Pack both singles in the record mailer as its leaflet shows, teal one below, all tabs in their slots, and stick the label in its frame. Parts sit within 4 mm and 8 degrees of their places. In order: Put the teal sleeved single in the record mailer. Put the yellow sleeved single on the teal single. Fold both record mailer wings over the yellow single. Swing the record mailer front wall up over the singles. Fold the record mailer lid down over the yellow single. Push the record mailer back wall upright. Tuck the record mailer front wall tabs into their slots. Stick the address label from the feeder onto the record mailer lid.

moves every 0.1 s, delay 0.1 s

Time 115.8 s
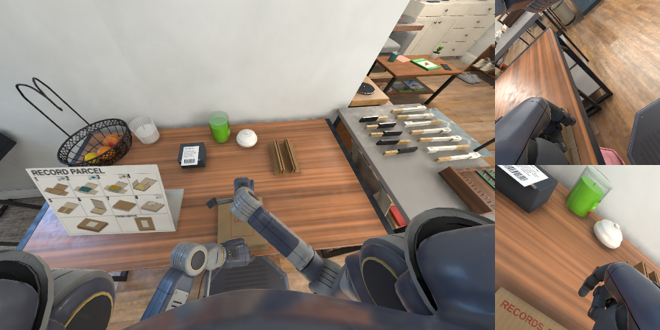C555 R490658324499600506491494599043t515507619i515586620m506543574r490540566l478539559e553631249 L490665265498600505401499484068t515511623i515400626m506456574r490460567l479461560e442611190

hold
hold
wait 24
Ri500501500
Rt501496503i500505503
Rt501490505i500512505
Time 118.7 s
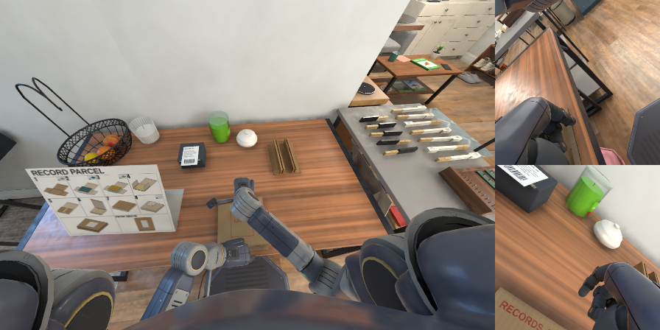C555 R489658324499600506491494599043t515507619i515586620m506543574r490540566l478539559e553631249 L490665265498600505401499484068t515511623i515400626m506456574r490460567l479461560e442612190

Rt500485504i500514503
Rt499486501i501512500
Rt501491500i500507499
Rt500496499
hold
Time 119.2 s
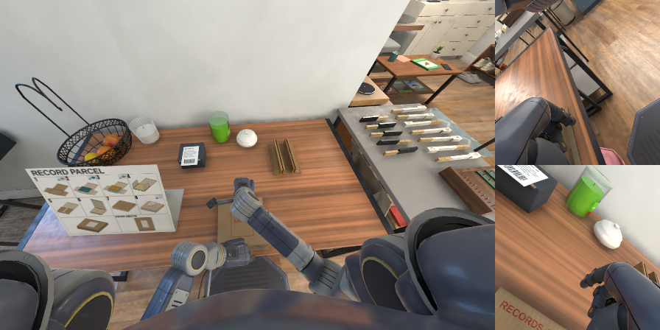C555 R489658324499600506491494599070t515489623i515604624m506543574r490540566l478539559e553631249 L490665265498600505401499484068t515511623i515400626m506456574r490460567l479461560e442612190

Rt499500500
hold
hold
hold
hold
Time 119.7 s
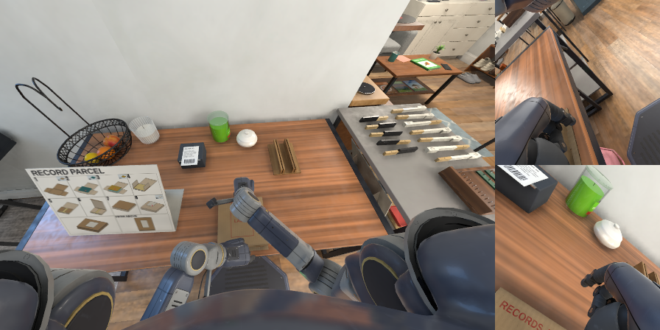C555 R489658324499600506491494599071t515488623i515606624m506543574r490540566l478539559e553631249 L490665265498600505401499484068t515511623i515400626m506456574r490460567l479461560e442612190

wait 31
R487498503501492502500t500503501i500492502 L485498499502494500500
R473496507502485503500t500511502i500482502 L469498498505488499500e505472473
R467497508503483504500t500512501 L463498496505487498500e505467471
R466499507503483505500t500512500i500489500 L463498496505487498500e502469476
R466500507503483507500t500509500i500490500 L464498497505487499500
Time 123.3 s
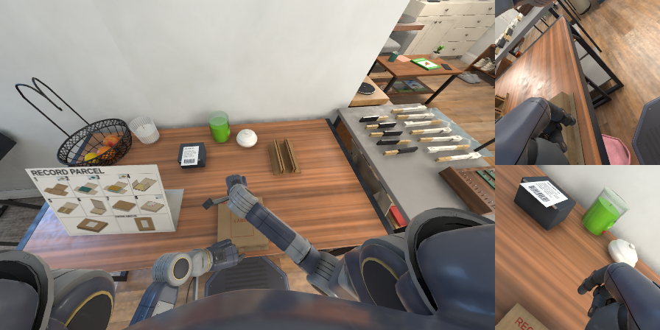C555 R480658327494599508474490596054t515497625i515590626m506543574r490540566l478539559e552631254 L479664265499600509405502470068t515511623i515400626m506456574r490460567l479461560e443602181

R466500507504484508500t500511500i500489500 L464498498505486499500
R466500507505485509500t500513500i500489500 L464498497505486499500
R465500507506486510500 L466498497505488499500
R465499508507487512500t500510500i500494500 L480499498503493500500
R465498508507488513500t500505500i500498500 L494500499501497500500
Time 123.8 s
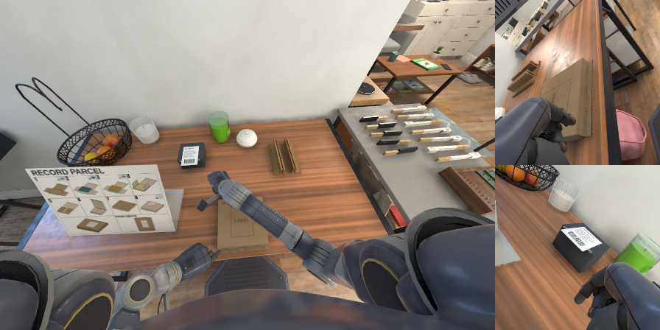C555 R460658331477597512449477583030t515514625i515575626m506543574r490540566l478539559e550630263 L459663264498598518415508448068t515511623i515400626m506456574r490460567l479461560e442588172

R467497509508491514500i500493499m500500499r500500499
R468497510509493515500t500501500i500498500m500501500r500501500
R470497511510496515500t500503499i500496499r500501500
R474496512510499515500t501511498i501490498m500500498r500500498l501500498
R483495510508500512500t500503500i500498500m500499500r500499500l501500500
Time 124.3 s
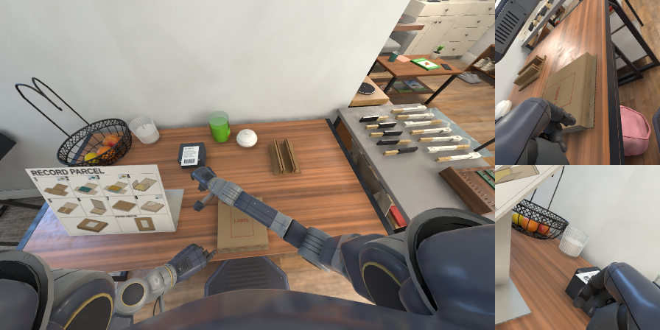C555 R440656337452585521446452569022t515520624i515570625m506544574r490541566l478539559e547629270 L457663263498598519417509445068t515511623i515400626m506456574r490460567l479461560e442586171

R491497506505501507500t501507499i501495499m500500499r500500499l500500499
R495499503504502505500t499497501i499507501m500500502r500500501l500500501
R495497504504502505500r500500501
R495495507504502505500
R496498505503502505500t500498500
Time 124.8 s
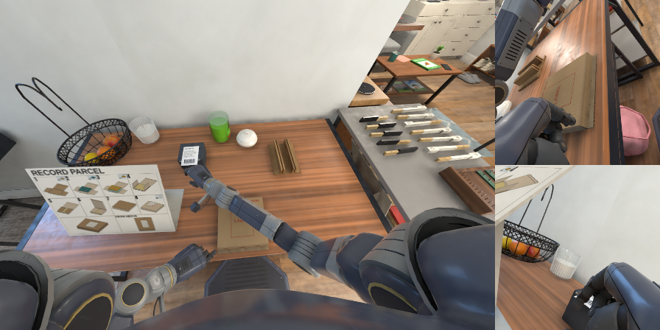C555 R433654342440574531455437564016t515525624i515569625m507543574r490540566l479539559e540629266 L458663263498598519417509445068t515511623i515400626m506456574r490460567l479461560e442586171

R497501503503502504500
R499498506503502504500
R499499506503503504500e475495482
R500504503502504503500e473494479
R499506500502503503500
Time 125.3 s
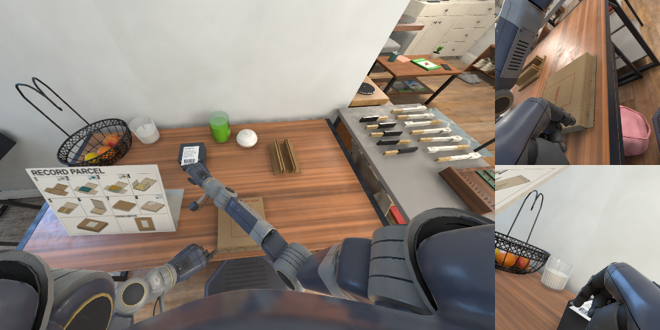C555 R431653345436567537463430561019t515523624i515571625m507543575r490540566l479539559e528628257 L458663263498598519417509445068t515511623i515400626m506456574r490460567l479461560e442587171

R499502503503504504500
R500501506503505504500
R501504509504509505500
R503506512505512506500
R501505514504509505500
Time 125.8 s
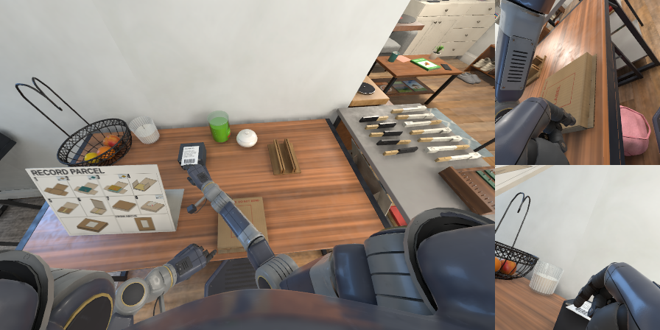C555 R430655348435560547474424560019t515523624i515571625m507543575r490540566l479539559e515623251 L458663263498598519417509445068t515511623i515400626m506456574r490460567l479461560e442586171

R501502516502505502500
R502500511501502501500
hold
R501500499
hold
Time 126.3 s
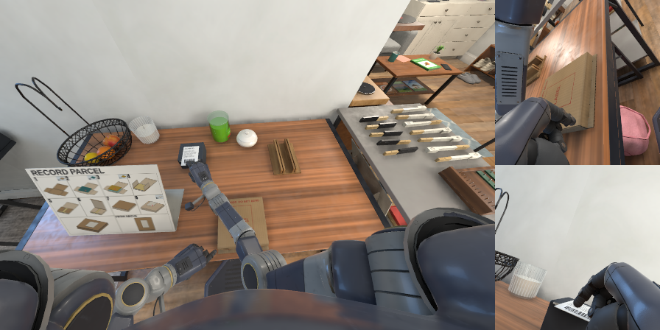C555 R430656354437554555484421559019t515523624i515571625m507543575r490540566l479539559e508619254 L458663263498598519417509445068t515511623i515400626m506456574r490460567l479461560e442586171

hold
hold
L501499500
R502500500
hold
R501499500
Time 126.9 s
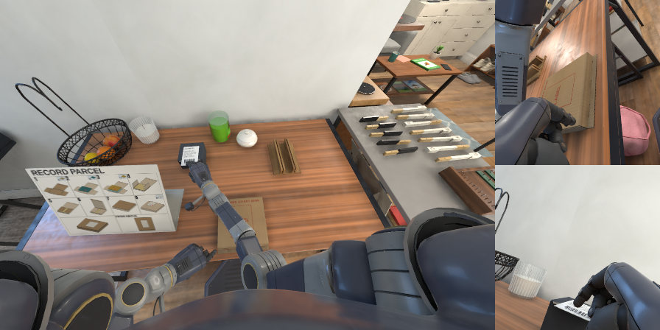C555 R431657354437554555484421559019t515523624i515571625m507543575r490540566l479539559e508619254 L458663263498598519417509445068t515511623i515400626m506456574r490460567l479461560e442587171

hold
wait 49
R500500507t500505500i500496500
R499501515
R499500516i500495500
R500499514t500504500i500495500
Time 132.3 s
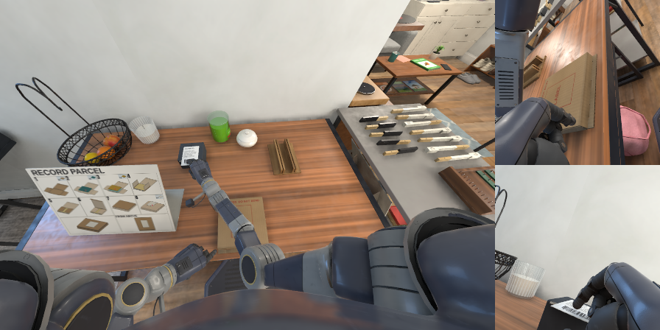C555 R430657358437554555484421559014t515527624i515568625m507543575r490540566l479539559e507618258 L458663263498598519417509445068t515511623i515400626m506456574r490460567l479461560e442587171

R500499510i500495500
R500499506t500503500i500495500
R500499503t500503500i501495500
Rt500504500i501495500
R501499499t500504500i501495500
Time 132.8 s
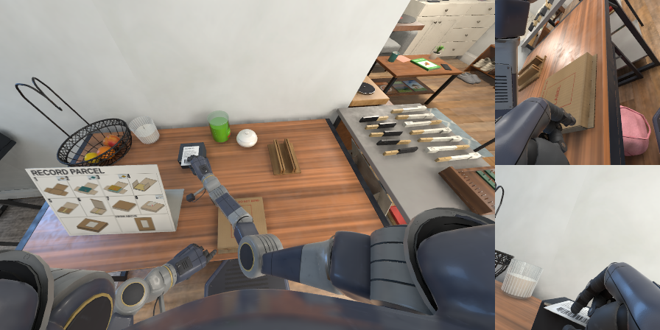C555 R430657363437554555484421559006t515531624i516560625m507543575r490540566l479539559e506616264 L458663263498598519417509445068t515511623i515400626m506456574r490460567l479461560e442586171

Rt500504500i500495500
Rt500504500i500495500
Rt500504500i500497500
Rt500504500i500500499
Rt500501500i501497499
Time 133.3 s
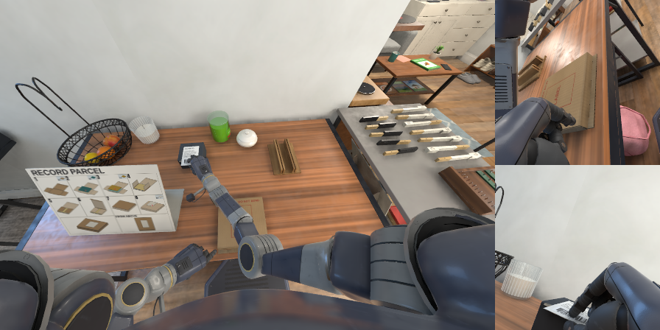C555 R430657363437554555484421559000t515536624i516556626m507543575r490540566l479539559e506616264 L458663263498598519417509445068t515511623i515400626m506456574r490460567l479461560e442587171

Rt500505498i501491497m500500499r500500499l500500499
Rt501510496i503485495m500500497r500500497l500500497
Rt501513495i503483494l501500497
Rm500500497r500500497
Rm500500497r500500497l501501498
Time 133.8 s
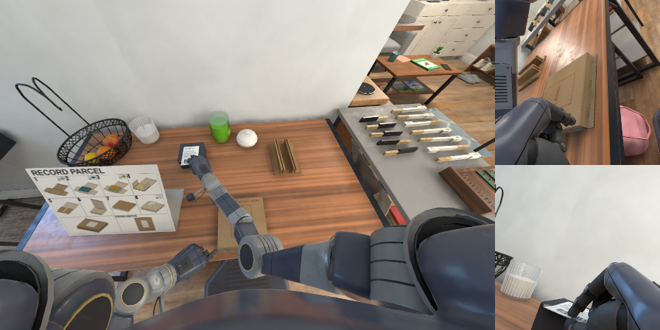C555 R430656363437554556484421559000t516539623i517554626m507543572r490540563l479539557e506616264 L458663263498598519417509445068t515511623i515400626m506456574r490460567l479461560e442587171

Ri502486494m500500497l500500498
Rm500500497r500500497l500500498
Rm500500497r500500497l500500498
hold
Rt500510497m500500497r500501498l500501498
hold
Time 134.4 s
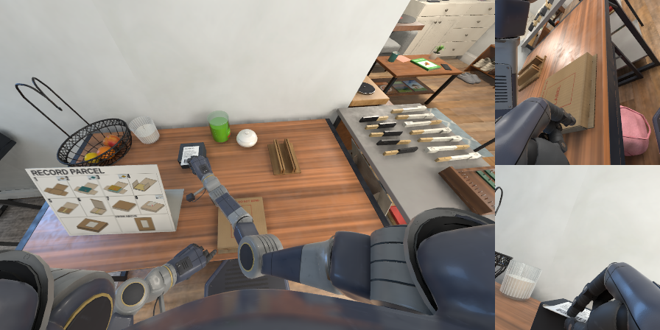C555 R430656363437554556484421559000t516540623i519553626m507544567r490540559l479540553e506616264 L458663263498598519417509445068t515511623i515400626m506456574r490460567l479461560e442587171

hold
Ri501485494m500501498r499501499l500501499
hold
hold
Rt501510496i500485494m500501499r500501499
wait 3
R500502499499500499500
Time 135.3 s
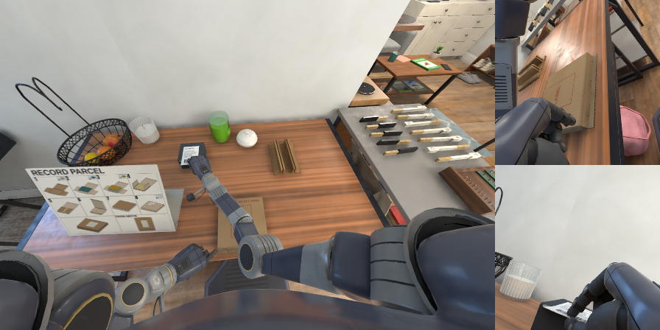C555 R430656363437554556484421559000t516540623i518553626m507545563r490542556l478541551e506616264 L458663263498598519417509445068t515511623i515400626m506456574r490460567l479461560e442587171

hold
hold
hold
hold
Rt503510497i501486494r500501499
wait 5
R501499499
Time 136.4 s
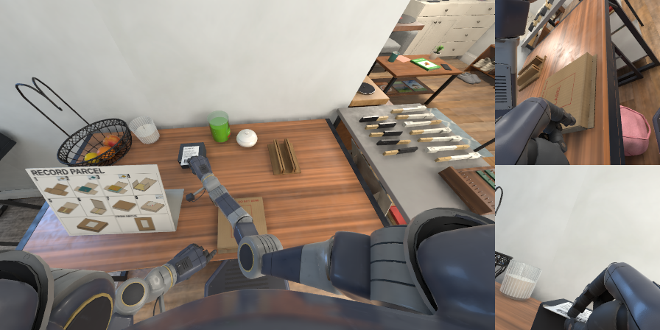C555 R430656363437554556484421559000t516539624i517553625m507545563r490543556l478541551e506616264 L458662263498598519417509445068t515511623i515400626m506456574r490460567l479461560e442587172

R501496500
R500492501
R500486501
R500476499t502505498i501491497
R501467497t502504499i500494498
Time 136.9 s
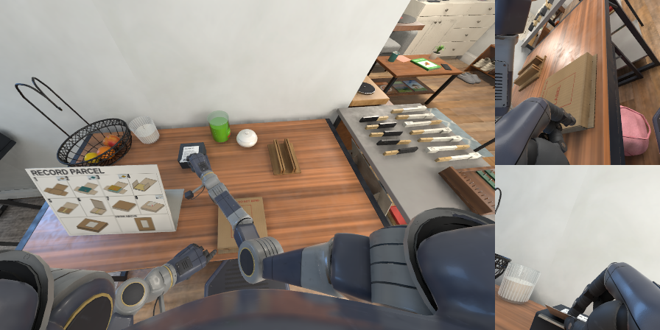C555 R430651363438555555483421559000t517540624i518551625m507545563r490543556l478541551e506617262 L458662263498598519417509445068t515511623i515400626m506456574r490460567l479461560e443586171

R505466496499499499500t501503499i500496499
R509470498498497499500t501503499i500497499m500499501r500500501
R510481499497497499500m500499502l500500501
R510493499497498499500e519509503
R510497499498498500500r500500501e519508506
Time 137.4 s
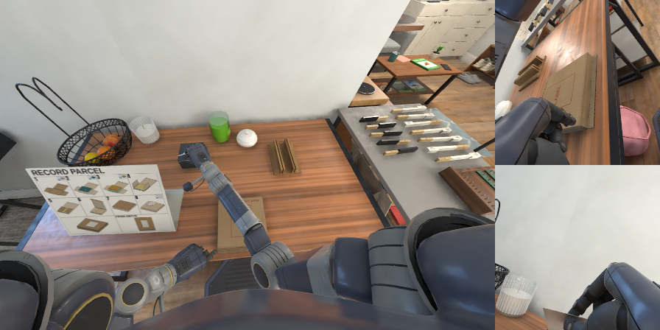C555 R433638362437558551480424562000t517539624i517551625m507544564r490543557l478542552e515622258 L458662263498598519417509445068t515511623i515400626m506456574r490460567l479461560e442587171

R510497498498497500500m500500501e524509510
R510496498497497500500t500503499e528509513
R510496499498498500500e530507517
R514500495497498500500
R527505486497499503500
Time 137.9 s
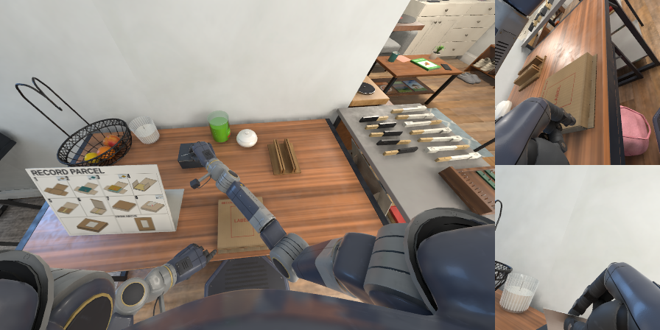C555 R438636362435561546477427564000t517539624i517551625m507544565r490543557l478542552e528627264 L458663263498598519417509445068t515511623i515400626m506456574r490460567l479461560e442587171

R538506480499500508500e527509471
R539504479500502509500t501505498i501495498
R536505480500504508500t501507498i501494498m500500499
R532504483500504506500t501508497i501492497r500500499l501500499
R528503486500503505500t501509497i501491496m500501498
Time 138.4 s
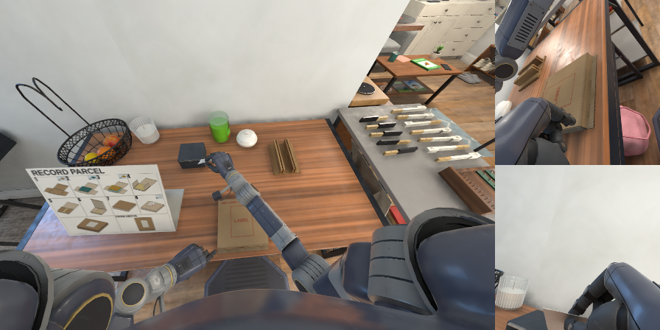C555 R457639352430554547488426567000t517539623i517551625m507544565r490543557l478542552e542631252 L458663264498598519417509445068t515511623i515400626m506456574r490460567l479461560e442587172

R525502488499503504500t501510497i502489496
R525502487499503504500t501512496i502488495
R531503482499502505500t501509497i502490496r499501499
R537503475499501505500t501508498i502492497
R536502468499500504500t501506498i501493498e546487481
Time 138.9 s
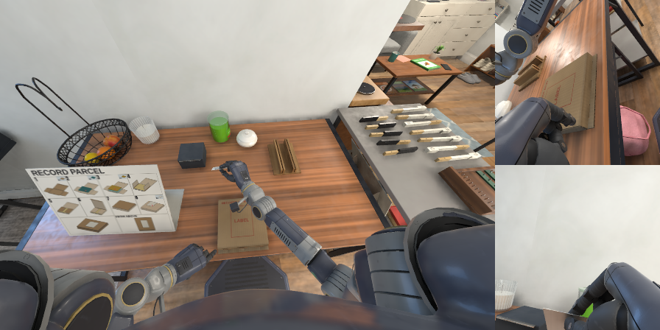C555 R473641344428548549498427568000t517540623i517550625m507545563r490543556l479541551e561630245 L458663263498598519417509445068t515511623i515400626m506456574r490460567l479461560e442587171

R533501463500499504500t501508497i501492497e542484478
R527501459502500503500t500509497i501489496e537482477
R520501456504501502500t501511496i502489495
R514500453505503501500t501512496i502488495
R510500451505505501500t501513496 L500499502
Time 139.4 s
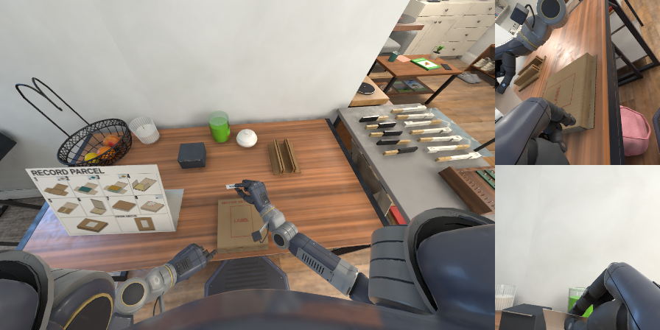C555 R489641322426543552502425566000t517540624i517550625m507545563r490543556l478542551e582621234 L457662264498598519417509445068t515511623i515400626m506456574r490460567l479461560e442587172

R507500450505506501500 L502497516498500503500e508521510
R504501451505506500500i502487495 L504494533496499506500e512543524
R502506463505505500500 L503493541495498508500e509553535
R501512477503503500500 L502492543494498509500e504554544
R499509488502501500500 L501492543494498509500e500552552
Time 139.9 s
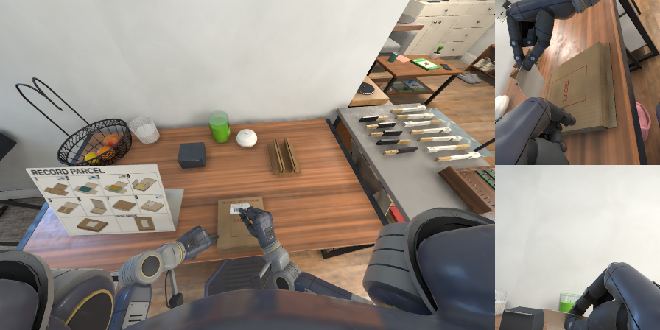C555 R493643299433538564509419558000t516541624i517551625m507545563r490543556l478542551e587613222 L458660278488598513417498444068t515511623i515400626m506456574r490460567l479461560e445602181

R499503496t501510496i502489495 L502493540495498508500
Rt500505498i501493498 L501495525497499505500
Rt500504498i501495498 L500497509
Rm500499501r500499501l500500501 L500500500500500500500
hold
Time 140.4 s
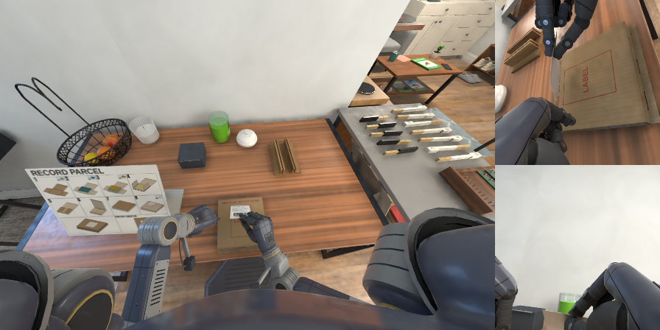C555 R493644297434538565510419557000t516539624i517550625m507545563r490543556l478542551e587614221 L458657291478597506419486443068t515511623i515400626m506456574r490460567l479461560e445621202

Rt501507498i501498499m500499502
hold
R499500501
L499500500
R499500500
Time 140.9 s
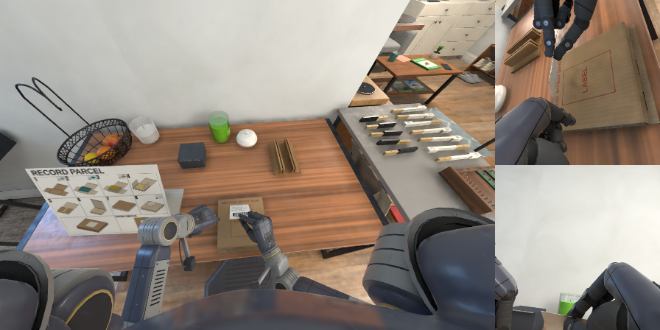C555 R493644297433538564510419557000t517538624i518549625m507544565r490542557l478542552e587614221 L458657291479597506419486443068t515511623i515400626m506456574r490460567l479461560e445621202

hold
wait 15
Rt501508497i500498499r500500501
hold
hold
hold
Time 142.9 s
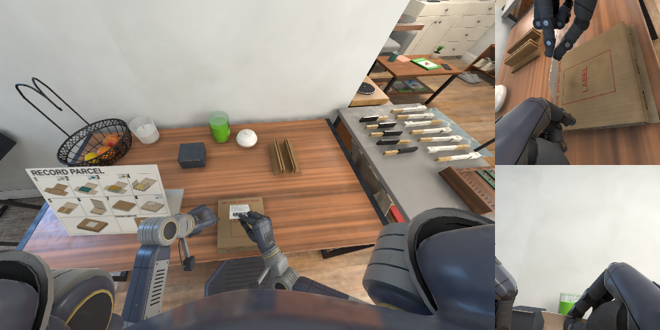C555 R492645297433538564510419557000t517538624i518549625m507544565r490542558l478542552e587614221 L458657291479597506419486443068t515511623i515400626m506456574r490460567l479461560e445621202

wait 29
R500501500
R501504499499500498500t500509498
R501507499498499496500
R501509499499499497500
R500509500
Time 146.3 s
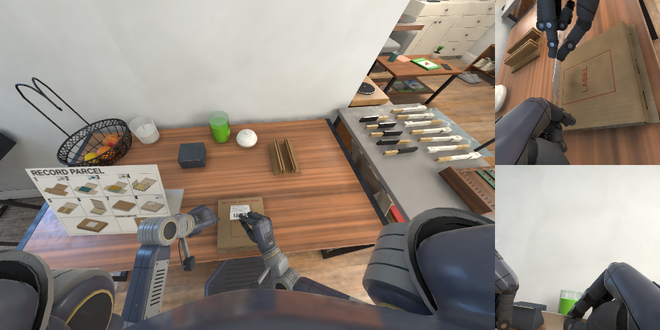C555 R493646297434540564507419559000t517538624i517549625m507544565r490542558l478542552e587613221 L458657291479597506419486443068t515511623i515400626m506456574r490460567l479461560e445621202

R500507500
R500506500
R500505499
R500505497499500499500
R500510492497500499500
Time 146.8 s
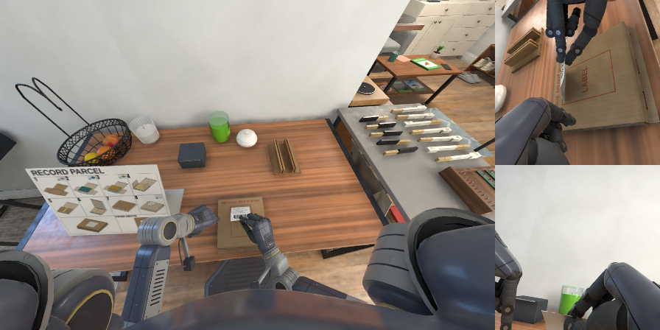C555 R493650297434541563506419559000t516539624i517550625m507544565r490542558l478542552e586615222 L458657291479597506419486443068t515511623i515400626m506456574r490460567l479461560e445621202

R501515488494500500500 L502500501
R501519488492500500500 L513503509
R501521491492500499500 L524506517
R501518495492500499500 L531507519
R500514497493500499500e500501502 L534508517
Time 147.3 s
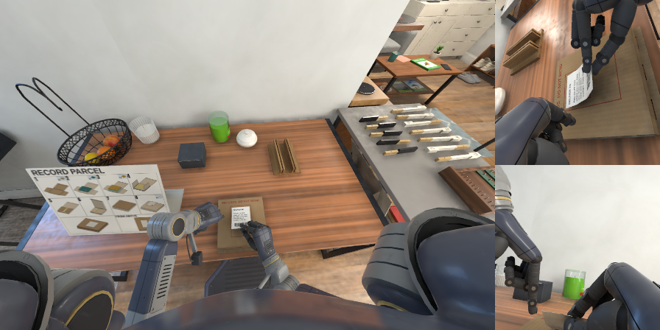C555 R493659291435549558505426567000t516539624i517550625m507544565r490542558l478542552e585614221 L464659295478597506419486443068t515511623i515400626m506456574r490460567l479461560e443623207

R500509498 L530508511
R500502499499500500500 L523508505
L515508501
L508508500
L504508500
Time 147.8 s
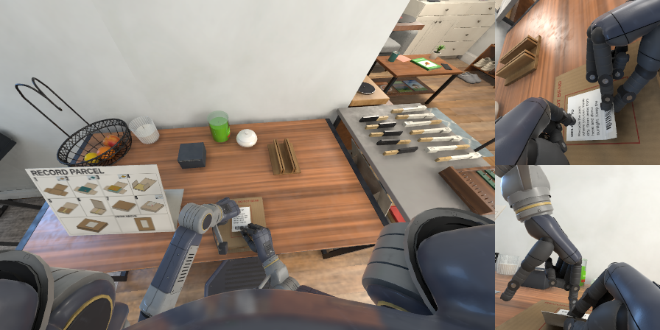C555 R493664290435553555505431572000t516539624i517550625m507544565r490542558l478542552e585614221 L478664301478597506419485443068t515511623i515400626m506456574r490460567l479461560e441627215

L501507499
L500505499i500495498
L499504499i501493498
Li501492498
Li502492497
